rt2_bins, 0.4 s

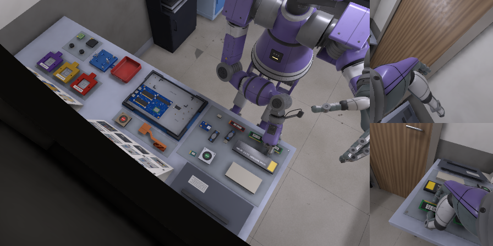R 307 199 5, 2 34 -94, 100 0 2, 14, tips 17 25 106, 17 66 108, 6 43 71, -10 40 63. L 486 247 576, 79 -56 -24, -56 -82 5, 96, tips 15 12 123, 21 -106 124, 4 -106 125, -13 -107 122. Base. Camera 848 133 1089, -35 -28 -90, -58 81 -3

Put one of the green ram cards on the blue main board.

0 128 128 129 128 128 128 255 128 129 128 128 127 128 128 128 124 128 128 125 128 128 128 128 128 128 0 128 128 128 128 128 128 128 128 128 128 128 128 128 128 128
